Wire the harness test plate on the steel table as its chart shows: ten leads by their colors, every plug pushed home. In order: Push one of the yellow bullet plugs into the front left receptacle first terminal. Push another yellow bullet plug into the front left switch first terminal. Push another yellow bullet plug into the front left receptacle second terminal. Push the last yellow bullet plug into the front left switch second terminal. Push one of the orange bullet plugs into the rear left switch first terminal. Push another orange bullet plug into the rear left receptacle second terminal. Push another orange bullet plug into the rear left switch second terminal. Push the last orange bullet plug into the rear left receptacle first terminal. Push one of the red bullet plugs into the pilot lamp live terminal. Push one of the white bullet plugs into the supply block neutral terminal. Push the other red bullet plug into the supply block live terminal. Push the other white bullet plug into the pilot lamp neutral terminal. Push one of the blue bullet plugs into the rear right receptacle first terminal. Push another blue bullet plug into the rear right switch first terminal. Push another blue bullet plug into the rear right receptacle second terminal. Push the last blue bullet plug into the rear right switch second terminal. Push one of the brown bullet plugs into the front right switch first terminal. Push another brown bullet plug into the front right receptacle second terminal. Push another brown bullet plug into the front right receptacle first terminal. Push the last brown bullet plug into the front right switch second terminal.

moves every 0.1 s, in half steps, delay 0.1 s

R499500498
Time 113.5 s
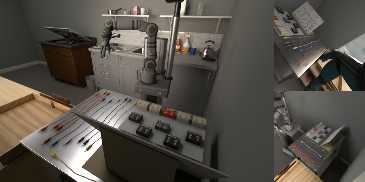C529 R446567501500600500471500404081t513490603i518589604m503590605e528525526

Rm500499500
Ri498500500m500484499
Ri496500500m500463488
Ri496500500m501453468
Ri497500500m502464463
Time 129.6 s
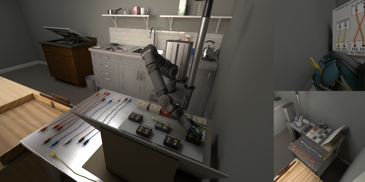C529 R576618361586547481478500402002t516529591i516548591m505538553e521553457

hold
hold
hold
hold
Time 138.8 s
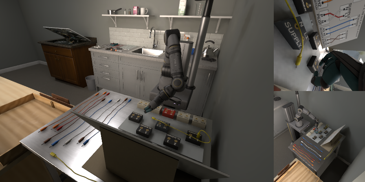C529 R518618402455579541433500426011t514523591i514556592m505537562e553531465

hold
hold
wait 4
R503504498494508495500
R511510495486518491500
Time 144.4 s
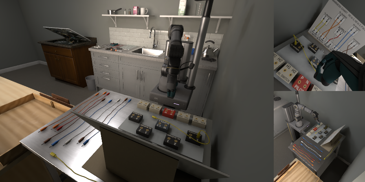C529 R548591396524594522453531417000t514534590i516543591m506537560e562525484

R480516507507504520500t500492501i499510500m500500502
R465532513512508538500t499490501i498513501
R451548518518512556500t499491501
R438560523521516571500t500495500
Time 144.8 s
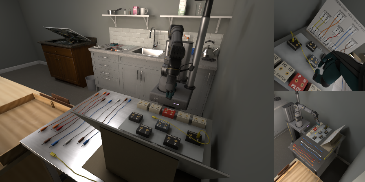C529 R544594397513596526447529420006t514526591i515553592m506537561e562526483

R432568525524516578500i500502500
R427578525524516581500
R434588521522514575500
R447594516516510563500
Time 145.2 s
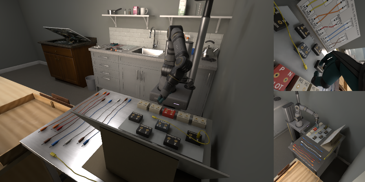C529 R531607402474588540430511429011t514523591i514556592m506537562e558527474

R464590511510508545500
R480572507506504525500
R491550504
hold
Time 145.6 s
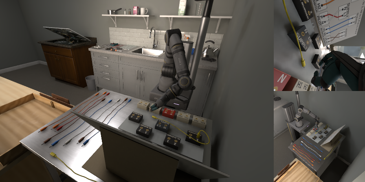C529 R526619404459579545426501432011t514523591i514556592m506537562e554532463

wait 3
R497500500
hold
hold
R498500501
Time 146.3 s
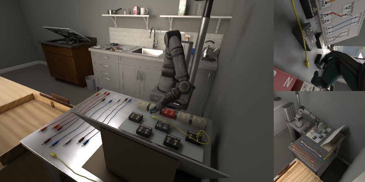C529 R526621404458579545427500432011t514523591i514556592m506537562e553532462

R498500501497500500500
R500508497494504495500
R501516494487510489500
R502532489480514482500
R502540489476518480500
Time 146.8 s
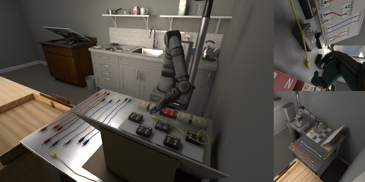C529 R526623403464583543424500435011t514523591i514556592m506537562e553532462

R503542490479514485500
R502538496t500503500i500497500
R500526497495502496500t500505500i500495500
R500518500i500495500
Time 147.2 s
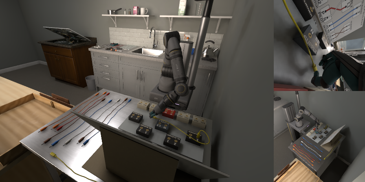C529 R527630402472588537420500440008t514525591i515554592m506537562e552534459

Ri501495500
Ri501495500
Rt500501500i501495500
Rt500498499i500499499
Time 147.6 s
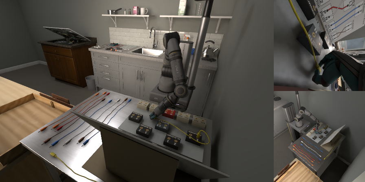C529 R527631402472589537420500440003t514527591i515549592m506537562e551534459

Rt501503497i501496497m500500499
Rt501507496i501493495m500500497
Rt501508496
Rt501509497i502491496m500500497
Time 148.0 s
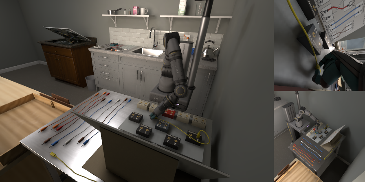C529 R527631402472589537420500440003t515527590i515548591m506537559e551534459

Ri502491496m500500497
hold
R497500500m500500497
hold
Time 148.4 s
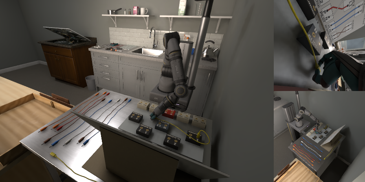C529 R527631402472589537420500440002t515528590i517548592m506537557e551534459

hold
Ri500491494m500500498
hold
hold
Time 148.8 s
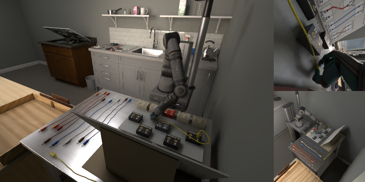C529 R527631402472589537420500440002t515528590i515548592m506537554e551534459

hold
hold
hold
hold
